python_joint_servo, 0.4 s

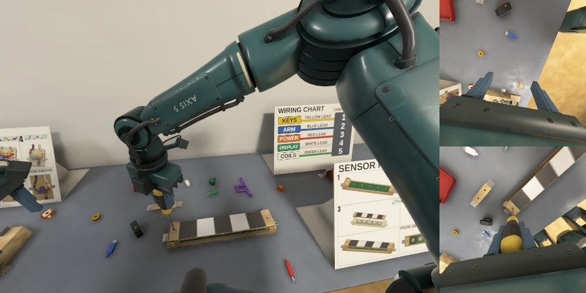R joints 129 -9 -120 90 -44 61 106, 366 98 192, -1 1 -100, -51 -86 0, 29. L joints 119 88 -105 123 -82 101 -55, 329 386 212, 0 0 -100, -100 0 0, 80. Torso joints 423. Base. Head -8 34. Camera 117 -12 519, 82 -11 -56, -14 -99 0
right.servo_j([2.251, -0.156, -2.097, 1.578, -0.770, 1.063, 1.856])
right.gripper.move(0.029)
left.servo_j([2.074, 1.542, -1.826, 2.143, -1.425, 1.771, -0.957])
left.gripper.move(0.080)
torso.move(0.423)
base.move(0.000, 0.000, 0.000)
head.move(-0.138, 0.600)

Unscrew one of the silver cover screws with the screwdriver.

right.servo_j([2.205, -0.144, -2.070, 1.579, -0.835, 1.081, 1.665])
right.gripper.move(0.000)
left.servo_j([2.074, 1.541, -1.826, 2.142, -1.425, 1.771, -0.957])
head.move(-0.137, 0.599)
